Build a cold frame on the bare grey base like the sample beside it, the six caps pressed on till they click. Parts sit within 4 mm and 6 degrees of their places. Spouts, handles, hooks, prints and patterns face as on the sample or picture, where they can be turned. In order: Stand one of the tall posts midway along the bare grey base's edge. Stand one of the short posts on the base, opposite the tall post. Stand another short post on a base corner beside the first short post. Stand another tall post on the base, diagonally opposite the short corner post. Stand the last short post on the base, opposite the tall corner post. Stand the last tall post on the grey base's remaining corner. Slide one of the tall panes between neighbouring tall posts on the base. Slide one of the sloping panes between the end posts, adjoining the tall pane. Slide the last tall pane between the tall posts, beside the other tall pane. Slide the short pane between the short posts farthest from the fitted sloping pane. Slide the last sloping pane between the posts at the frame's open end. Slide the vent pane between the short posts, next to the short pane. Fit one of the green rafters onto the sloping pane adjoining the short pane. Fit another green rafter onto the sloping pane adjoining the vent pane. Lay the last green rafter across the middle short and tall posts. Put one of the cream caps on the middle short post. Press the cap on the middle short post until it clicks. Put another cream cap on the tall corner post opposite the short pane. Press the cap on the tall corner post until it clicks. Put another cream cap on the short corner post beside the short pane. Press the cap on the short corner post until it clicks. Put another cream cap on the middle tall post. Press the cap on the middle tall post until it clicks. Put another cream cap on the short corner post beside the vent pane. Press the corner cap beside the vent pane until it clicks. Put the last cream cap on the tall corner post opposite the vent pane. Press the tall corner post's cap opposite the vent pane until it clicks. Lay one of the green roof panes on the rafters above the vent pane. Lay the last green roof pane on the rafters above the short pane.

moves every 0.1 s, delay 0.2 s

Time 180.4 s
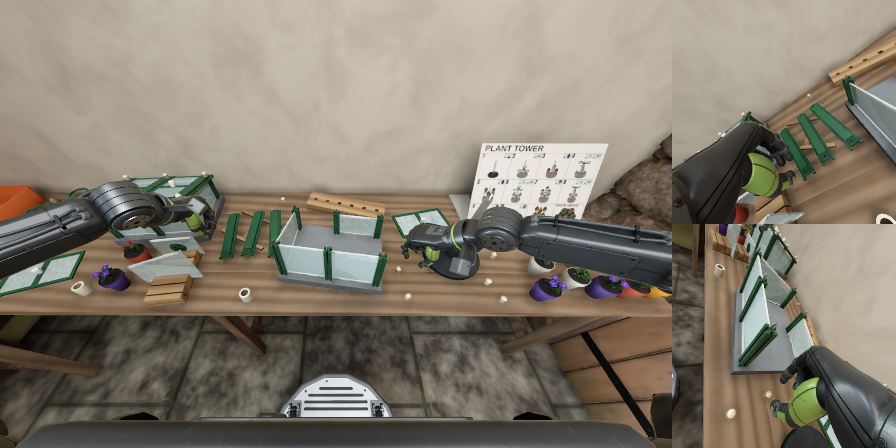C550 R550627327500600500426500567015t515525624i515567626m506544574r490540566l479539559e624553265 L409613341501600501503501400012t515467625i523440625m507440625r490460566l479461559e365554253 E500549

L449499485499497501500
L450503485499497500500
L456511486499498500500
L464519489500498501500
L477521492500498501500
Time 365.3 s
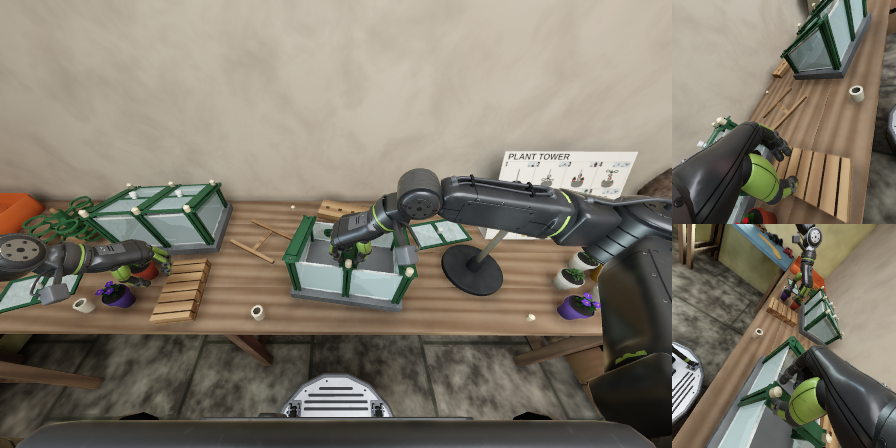C550 R505608316502600503401501514012t515528624i515566626m506544572r490540565l478540558e602559293 L386627316500600500433500426029t515475624i524431626m506431625r490460566l479461560e363553230 E500549

Rl501500501
Rm500499501
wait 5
Rt500505500i500494500
hold
Ri500494500
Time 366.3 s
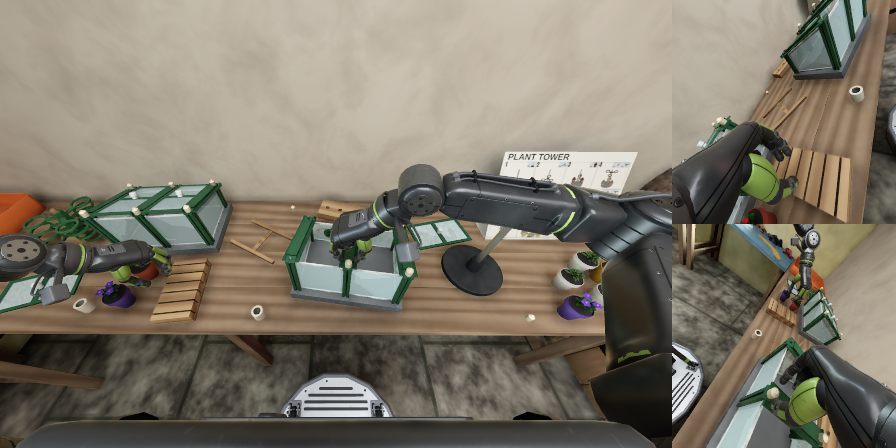C550 R505607316502600503401501514010t515529624i515565626m506543574r490540566l479540559e602558293 L386627316500600500433500426029t515475624i524431626m506431625r490460566l479461560e363553230 E500549

Rt500504500i501494500
Rt500504500
Rt500504500
Rt500501500i500497499
Rt501507498i501492497m500500499r500500498l500500499
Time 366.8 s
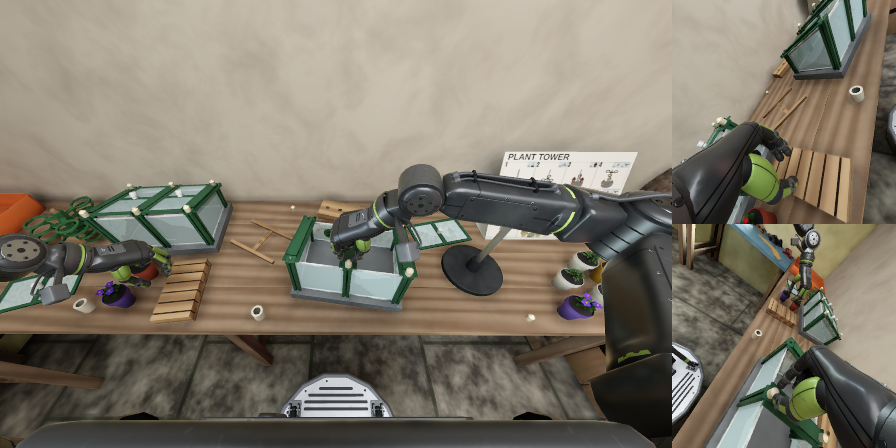C550 R505607316502600503401501514000t515536624i516556626m506543574r490540566l479540559e602558293 L386627316500600500433500426029t515475624i524431626m506431625r490460566l479461560e363553230 E500549

Rt500502500i500501500m500500501r499500500l500499500
Ri500502501r500500501
R501500499499500501500m500500501r500500501
R501501500498500502500
R502501500
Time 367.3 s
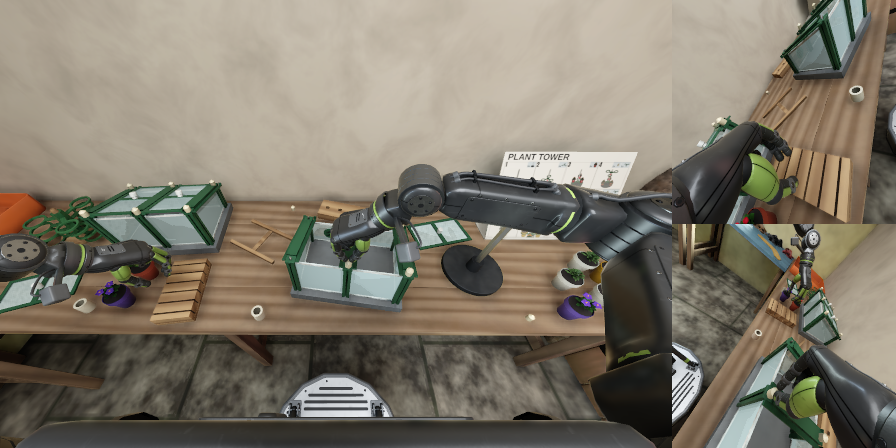C550 R505607316501600502401501514000t515538624i516555626m506543575r490540566l479539559e602559293 L386627316500600500433500426029t515475624i524431626m506431625r490460566l479461560e363553230 E500549

R502502499499501501500
R501503499
R501504499
R502505499
R503508499
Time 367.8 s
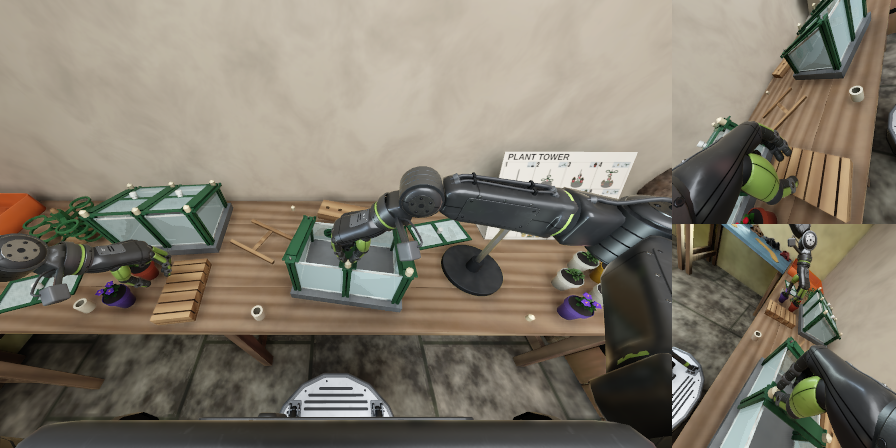C550 R505608316499600500401499515000t515538624i516556626m506543575r490540566l479539559e602560293 L386627316500600500433500426029t515475624i524431626m506431625r490460566l479461560e363553230 E500549

R503510499i499500499
R504513498
R504515499
R504517499
R504517499t501503499i500496499m500500499r500500499
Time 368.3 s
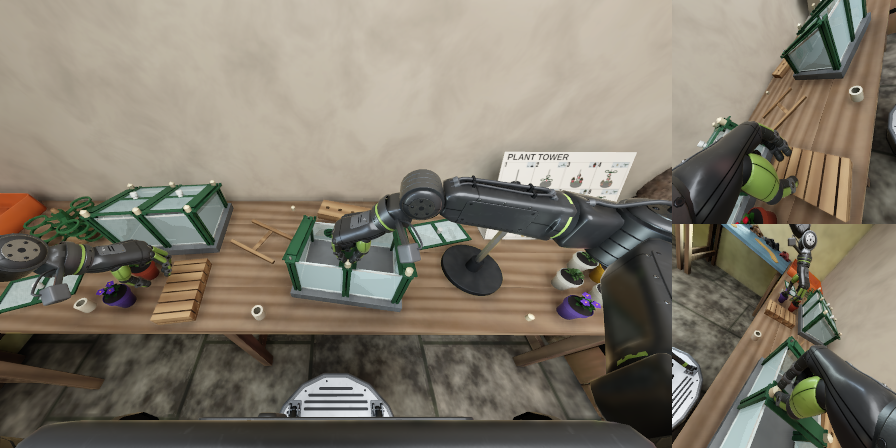C549 R505609317498600501401498515000t514538624i516557625m506543575r490540566l479539559e603561293 L386627317500600500433500426029t515475624i524431626m506431625r490460566l479461560e363553231 E500549

R504517499t501506498i501493498m500500497r500501498l500501499
R504517499r500500497l500501498
Rm500500497
Rm500500498r500500498l500500498
Rm500500498
R505518499r500501499
R505519499
hold
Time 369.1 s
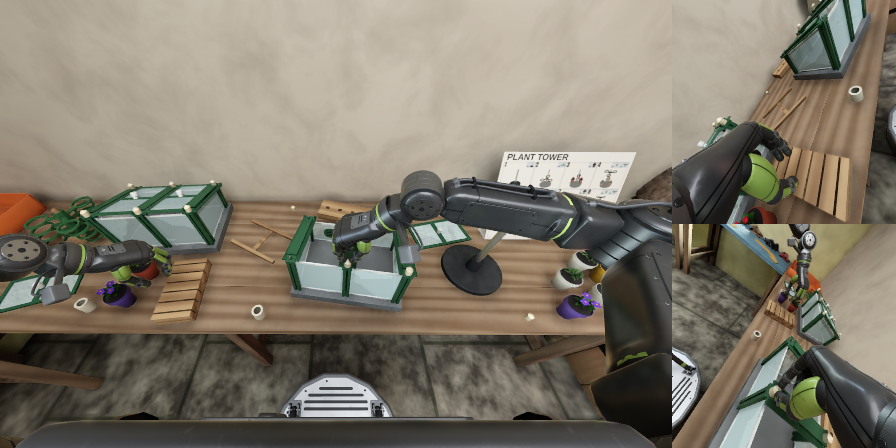C549 R505610317498600502401498515000t514539623i516557625m506544570r490540563l478540556e603561293 L386627317500600500433500426029t515475624i524431626m506431625r490460566l479461560e363553231 E500549

hold
R504515499
R503511499
R502507499
R502503499
R501498499
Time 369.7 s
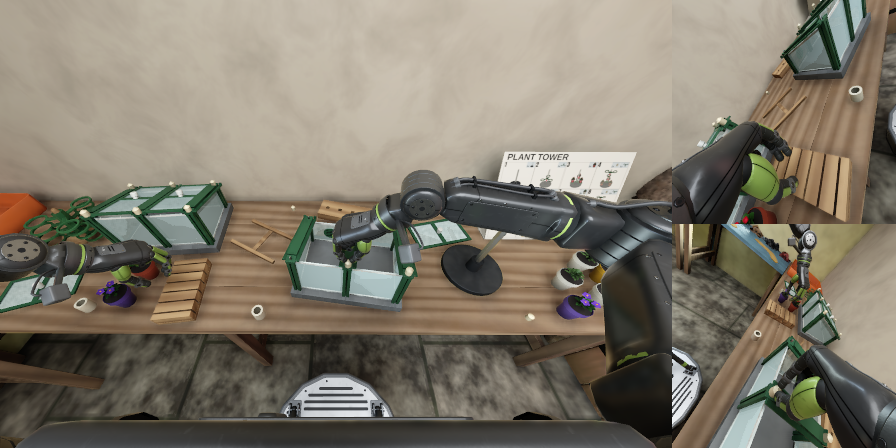C549 R505609317499600501401499515000t514539623i516557625m506544570r490541562l478539556e603561293 L386627316500600500433500426029t515475624i524431626m506431625r490460566l479461560e363553231 E500549

R501495499
R501495499
hold
hold
Rt501504499i501496499m500500499r500500499l501500499
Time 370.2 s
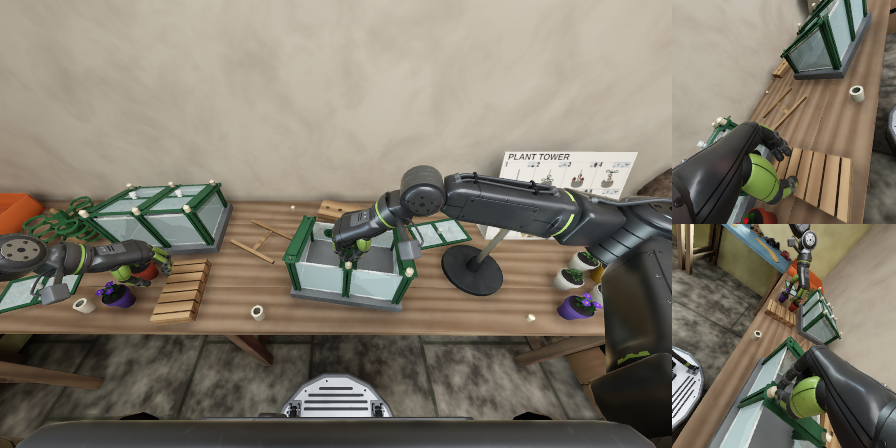C550 R505608316500600500401500515000t515542623i517553624m506544570r490541562l478539556e603560293 L386627316500600499433500426029t515475624i524431626m506431625r490460566l479461560e363553230 E500549

Rt501499500i500501500m500500504r500499503l501500503
Rt501505499i501494498m500500502r500500501l501500501
Rt502511496i502488495m500500498r500501498l500501499
Rm500500497r500500497l500500497
Rt500496501i499504501m500500503r500499503l500499503
Ri499504502m500499504r500501503l500500502
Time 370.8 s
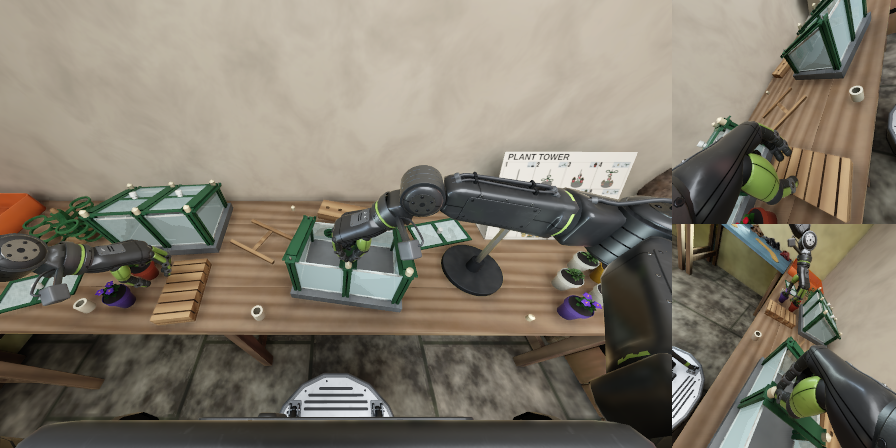C550 R505608316500600500401500515000t515542623i517552624m506544570r490541562l479540556e603560293 L386627316500600500433500426029t515475624i524431626m506431625r490460566l479461560e363553230 E500549

Rt500496501r500501503l500500502
R501498499t500491501i499508501m500500501r500500502l500500501
R502493499t500487501i499512500m500501501r500499501
R504487498
R512482494500501500500
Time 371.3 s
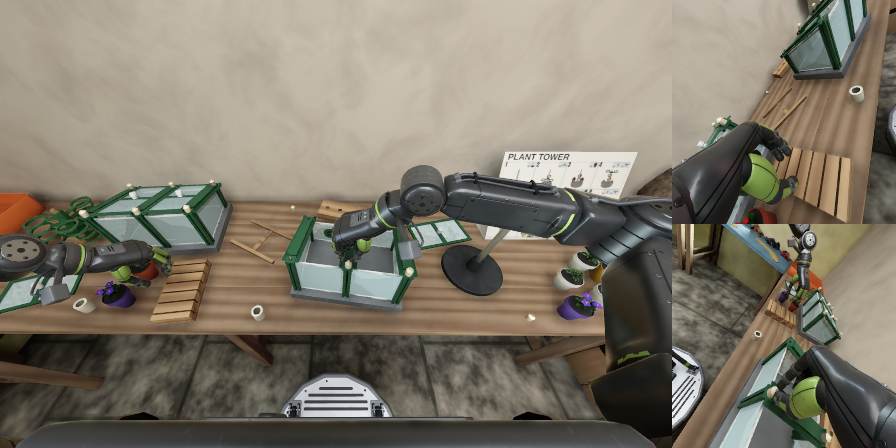C550 R505607316500600500401500515001t515535624i516559626m506543574r490541566l479539559e603559293 L386627316500600499433500426029t515475624i524431626m506431625r490460566l479461560e363553230 E500549

R522482489500502500500
R534491483500503500500e528493473
R543501479500503500500e535496462
R546510478500503500500e535501455
R546515478e532504451
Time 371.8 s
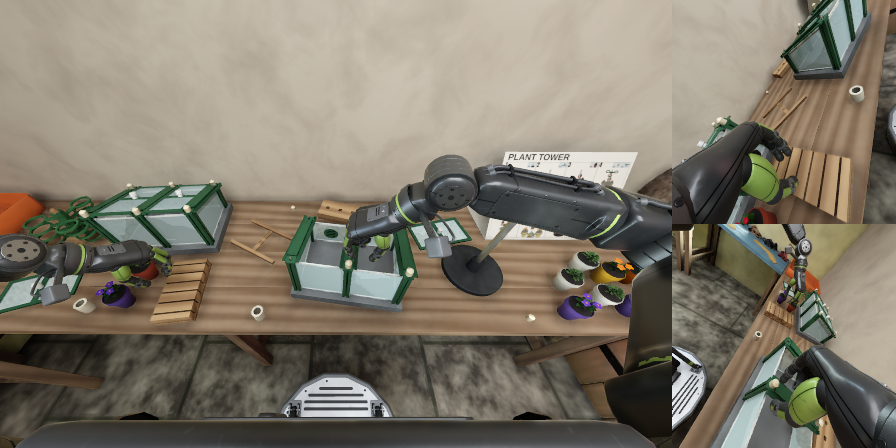C550 R517601311500600500402500518015t515526625i515568626m506544574r490540566l479539559e615556280 L386627316500600500433500426029t515475624i524431626m506431625r490460566l479461560e363553230 E500549

R545515478500502499500e529500448
R544516478500503499500e524497446
R544516478
R545515479499502500500
R546516481499503500500
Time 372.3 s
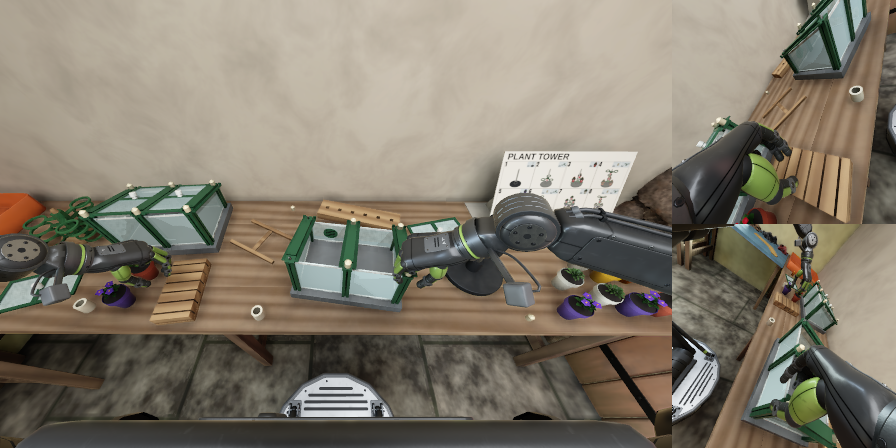C550 R541609299500600501403499523015t515526625i515568626m506544574r490540566l479539559e629555251 L386627316500600499433500426029t515475624i524431626m506431625r490460566l479461560e363553231 E500549

R547516483500503499500
R548517487500502499500
R548517491500502500500
R548517496500502500500
R549517501500502499500
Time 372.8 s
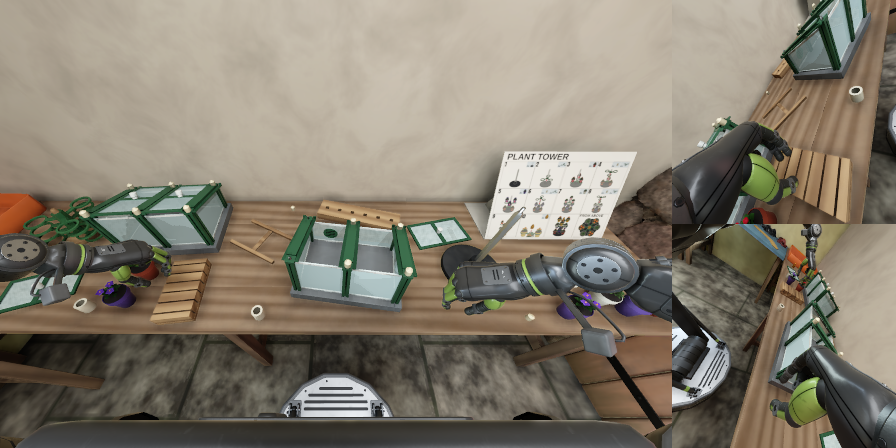C549 R566618290499600500404499528015t515526625i515568626m506544574r490540566l479539559e631550224 L386627316500600500433500426029t515475624i524431626m506431625r490460566l479461560e363553231 E500549

R548517506500502499500
R548517508500503500500
R547517510500502500500
R548517511500502499500
R548517512500502499500
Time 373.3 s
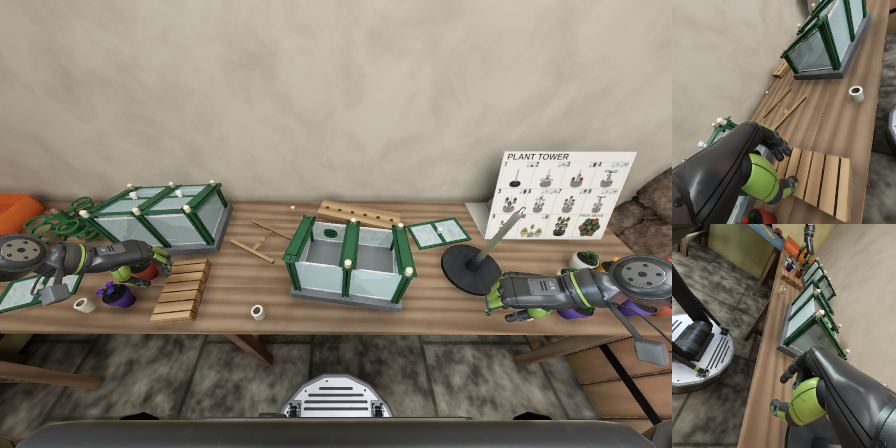C549 R593628291499600500406499533015t515526625i515568626m506544574r490540566l479539559e630548220 L386627316500600500433500426029t515475624i524431626m506431625r490460566l479461560e363553231 E500549

R547517512500503500500
R546518511500503500500
R545519510500502499500
R541520510500502499500
R535521508500503500500
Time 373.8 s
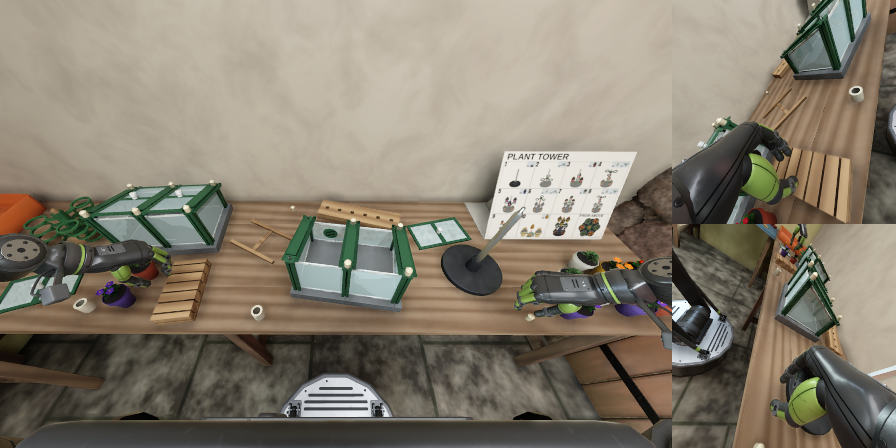C549 R619638297499600500407499537015t515526625i515568626m506544574r490540566l479539559e631552230 L386627316500600500433500426029t515475624i524431626m506431625r490460566l479461560e363553231 E500549

R523518506
R512513503501501499500
R504506500
hold
hold
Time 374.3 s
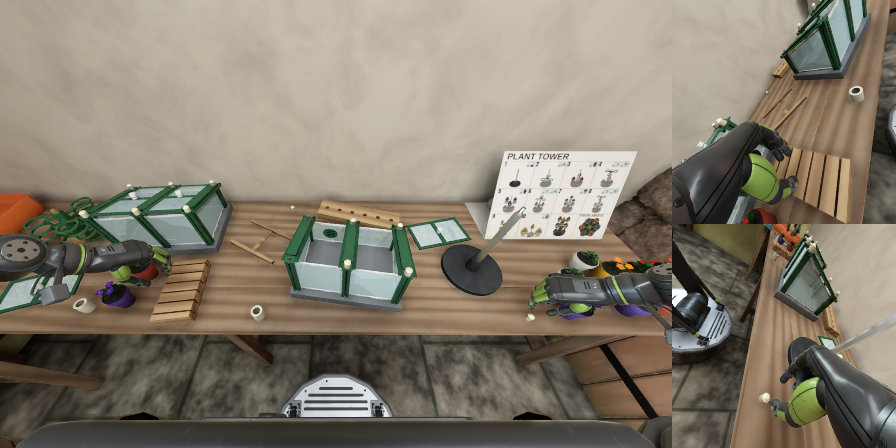C550 R632648300499600500408499540015t515526625i515568626m506544574r490540566l479539559e630557238 L386627316500600500433500426029t515475624i524431626m506431625r490460566l479461560e362553231 E500549

hold
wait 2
R500499501
hold
R499499500
hold
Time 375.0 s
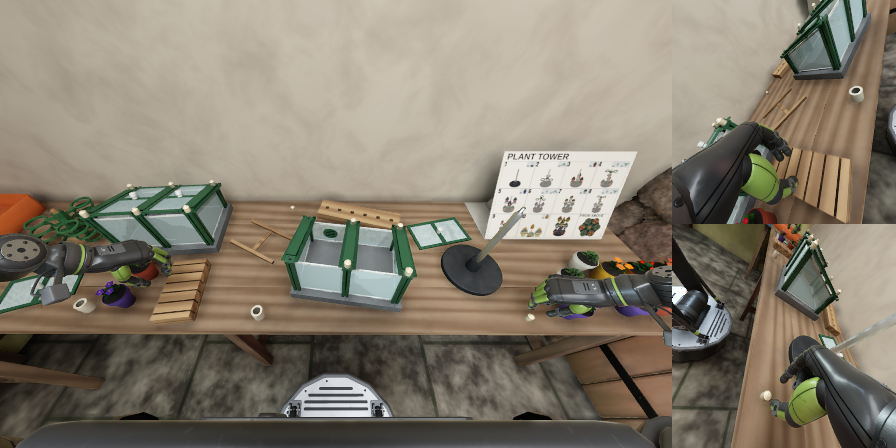C550 R632648300500600500408500540015t515526625i515568626m506544574r490540566l479539559e631557239 L386627316500600500433500426029t515475624i524431626m506431625r490460566l479461560e363553231 E500549

hold
hold
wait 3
R500503499
R500508499499500500500
R500513499
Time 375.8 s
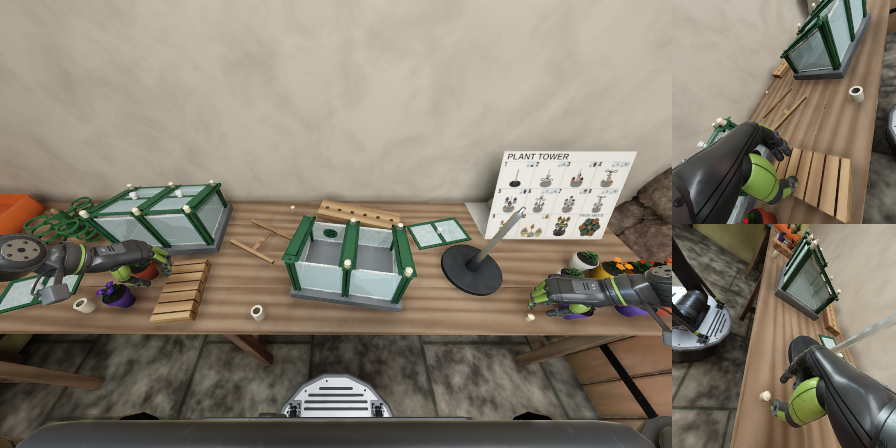C550 R632648300500600501408500540015t515526625i515568626m506544574r490540566l479539559e631557239 L386627316500600500433500426029t515475624i524431626m506431625r490460566l479461560e363553231 E500549

R500516498
R500515498
R499512499
R500509500e499503509
R500507500
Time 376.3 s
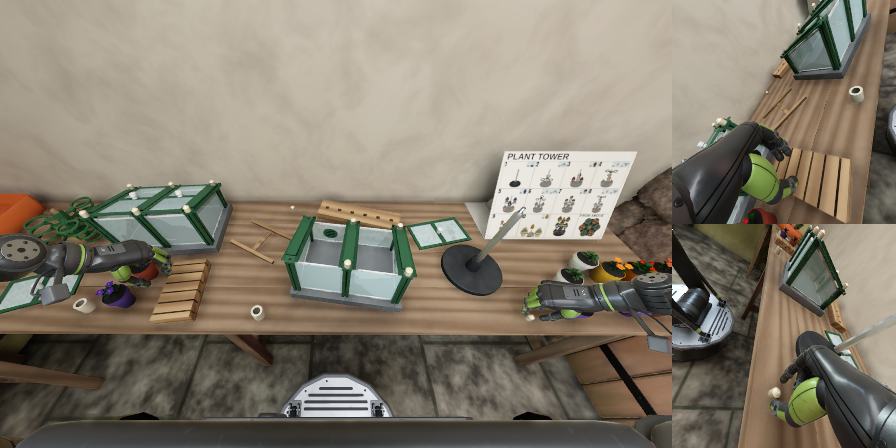C550 R632656300500600500408500540015t515526625i515568626m506544574r490540566l479539559e630560243 L386627316500600500433500426029t515475624i524431626m506431625r490460566l479461560e362553231 E500549

hold
hold
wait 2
Rt500507500i500493500
hold
Rt500507500i500493500
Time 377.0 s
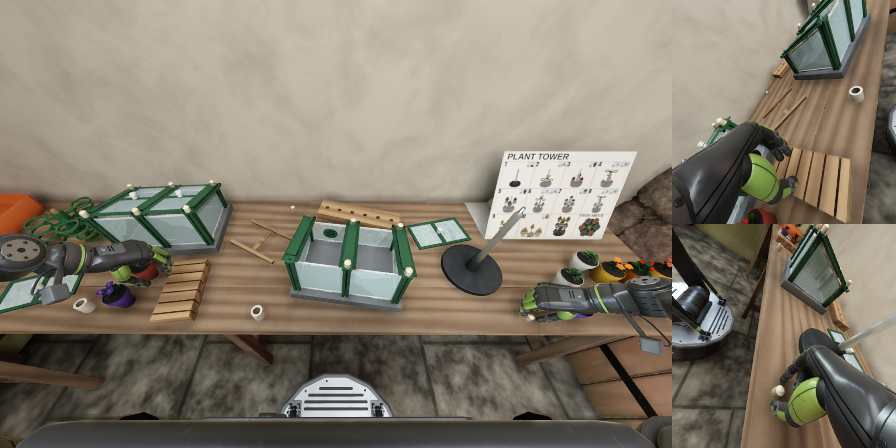C550 R632658300500600500408500540015t515526625i515568626m506544574r490540566l479539559e629561245 L386627316500600500433500426029t515475624i524431626m506431625r490460566l479461560e363553231 E500549

Rt500506500i501493500
Rt500505500i501493500
Rt500504498i501495498
R500500499t501508497i502491496m500500498r500500498l500500499
Rt501513495i502488495m500500497r500500497l501500497
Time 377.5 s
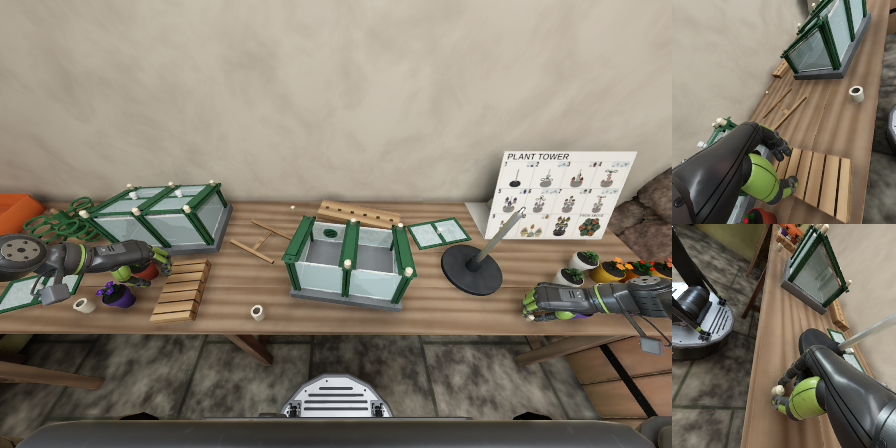C550 R632658300500600500408500540004t515533625i515560627m506544574r490540566l479539559e629561245 L386627316500600500433500426029t515475624i524431626m506431625r490460566l479461560e363553231 E500549

Rm500500497
Rm500500497r500500497l501501497
Ri502488496m500500497r500500497l501501498
R499499500m500500497l500500498
Rm500500497r500500497l500500498
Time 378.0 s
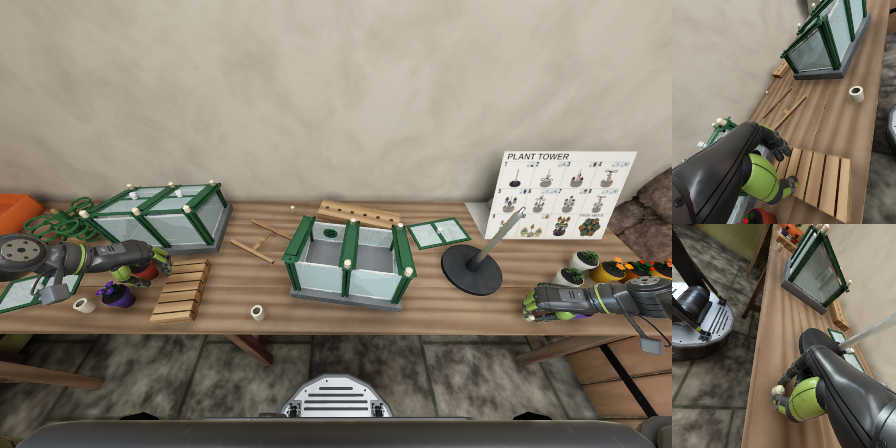C550 R632658300500600500408500540003t515534624i516559626m506544571r491540562l479540556e629561245 L386627316500600500433500426029t515475624i524431626m506431625r490460566l479461560e362553231 E500549

hold
Rt502511497m500500497r499501497l500501498
R500496500
R500491499
R499482499m500500497r500501499l500501499
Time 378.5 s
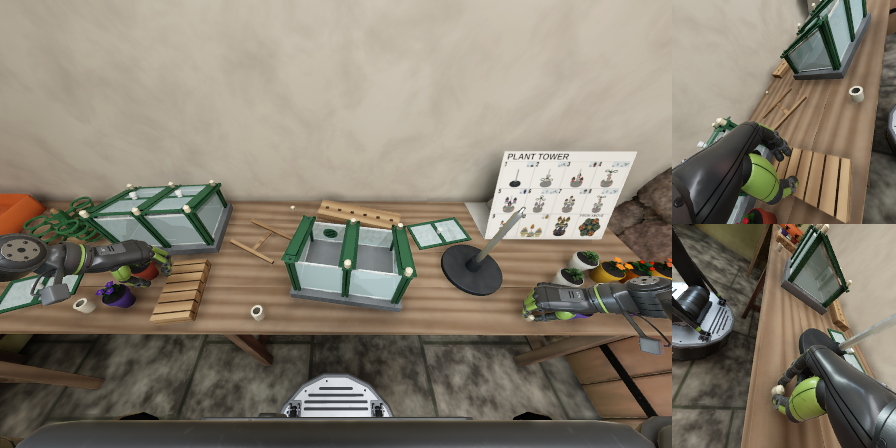C550 R632658300500600500408500539003t515534624i516559626m507544566r490541558l479540552e629561245 L386627316500600500433500426029t515475624i524431626m506431625r490460566l479461560e362553231 E500549

R497472500500499500500
R491464501500497500500
R483459501500496500500m500501499r500501499l500501499
R474459501500496500500
R465464502500496500500
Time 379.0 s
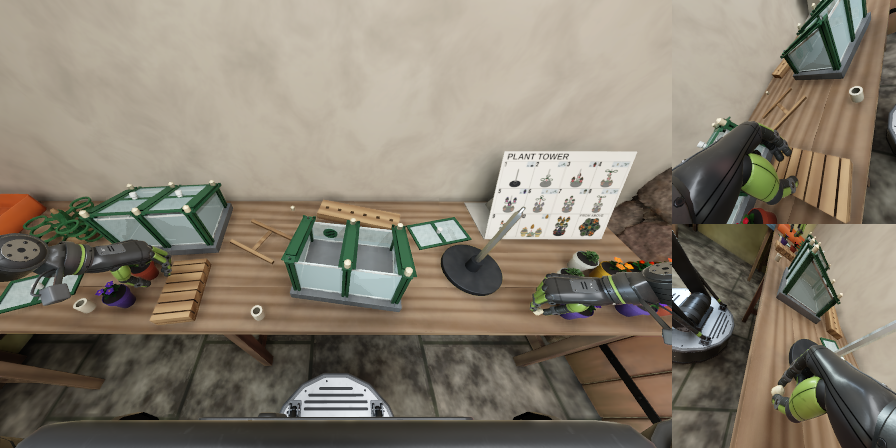C550 R628642300500600500407500536003t516534624i516559626m507545563r490542557l478542551e631555235 L386627316500600500433500426029t515475624i524431626m506431625r490460566l479461560e362553231 E500549

R459470504500497500500
R457475507500497500500
R457479512500496501500
R457481517500496501500
R459482523500496500500
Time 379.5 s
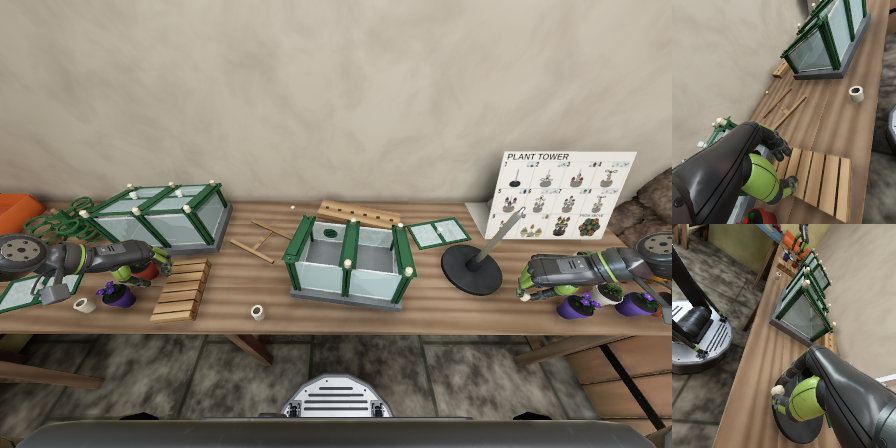C549 R607626304500600500404500530004t516534624i516559626m507545563r490542556l478542551e631552230 L386627316500600500433500426029t515475624i524431626m506431625r490460566l479461560e363553231 E500549

R462483528500496500500
R466484533500497501500
R469485536500497501500e494503541
R470486538500496501500e491500543
R471487539501497501500
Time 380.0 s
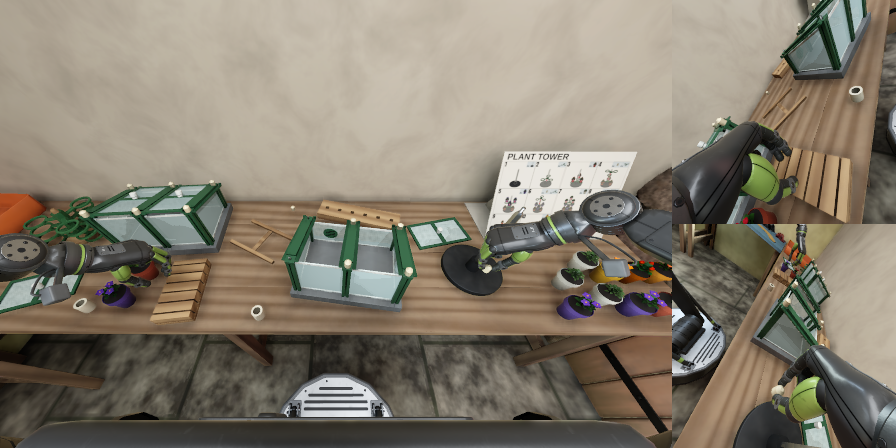C550 R587617321500600500403500523004t516534624i516559626m507545563r490542556l478542551e630555247 L386627316500600500433500426029t515475624i524431626m506431625r490460566l479461560e363553231 E500549

R472487539500497500500
R472486539500496500500
R473487537501497500500
R476488534501497500500
R481491526e481496529
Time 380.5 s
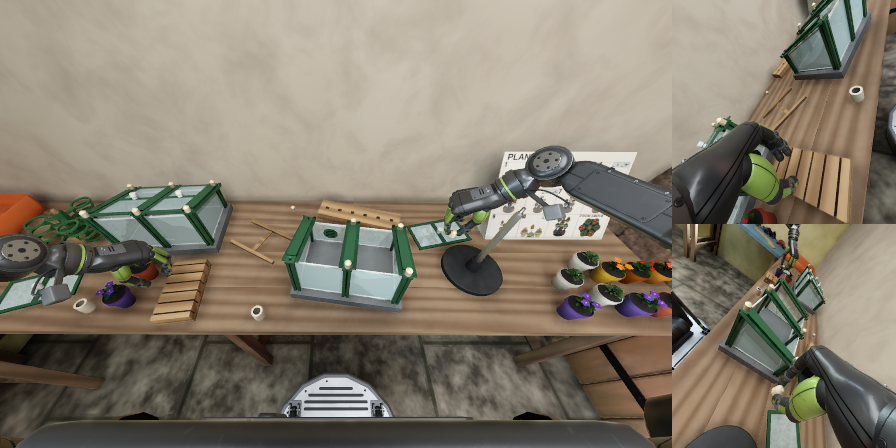C550 R571610343500600500401500517004t516534624i516559626m507545563r490542556l478542551e621555271 L386627316500600499433499426029t515475624i524431626m506431625r490460566l479461560e363553230 E500549

R487493517501499501500
R494496508
R499498502
R501499500
hold
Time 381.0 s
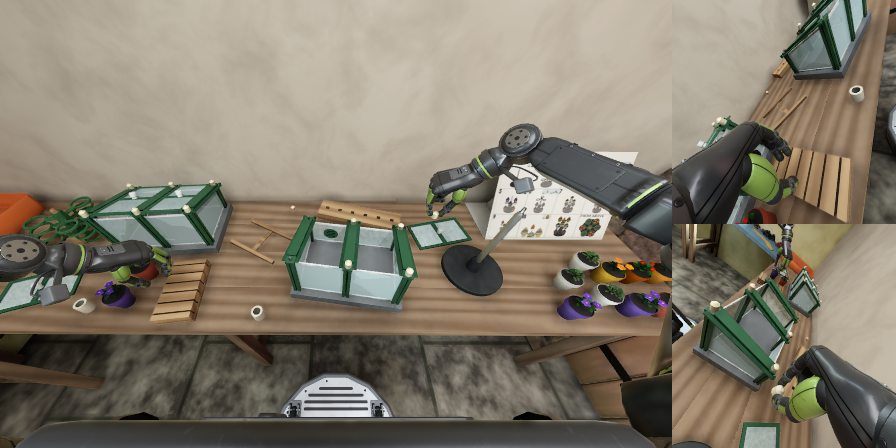C550 R565607351500600501401500514004t516534624i516559626m507545563r490542556l478542551e615554280 L386627316500600500433500426029t515475624i524431626m506431625r490460566l479461560e363553230 E500549

hold
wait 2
R501499497
hold
hold
R501499499
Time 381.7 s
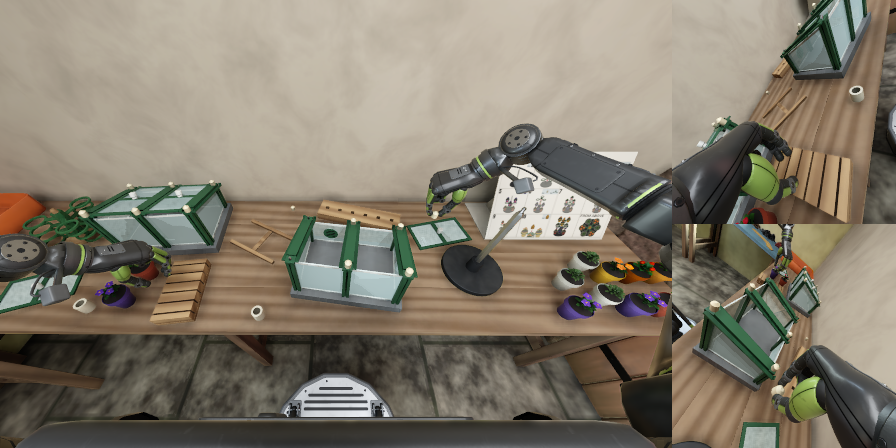C550 R565607351500600501401499514004t516534624i516559626m507545563r490542556l478542551e615554280 L386627316500600500433500426029t515475624i524431626m506431625r490460566l479461560e363553230 E500549

Rt502512496r500501499
hold
B500505500
B502513500
R499499499500499499500 B503521500
B504529500
